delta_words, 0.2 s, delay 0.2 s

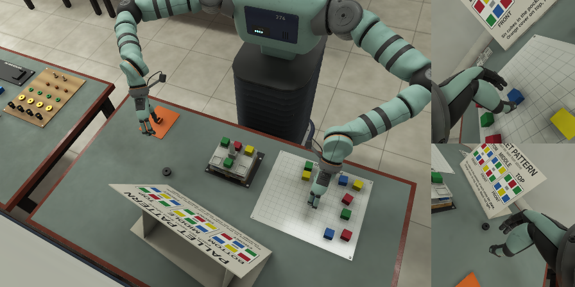R -303 859 663, 15 99 -2, -11 0 -99, 38, tips 12 13 105, 18 64 105, 3 64 105. L 208 961 426, 0 100 0, 42 0 91, 38, tips 12 -14 104, 18 -65 105, 4 -64 105. Base. Camera 1008, -9 83 56, 99 11 0

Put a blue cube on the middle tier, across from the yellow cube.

R right 0 open 1t500500500i500500500 L left 2 away 1 open 1t500501500i500500500m500500500 B500500500
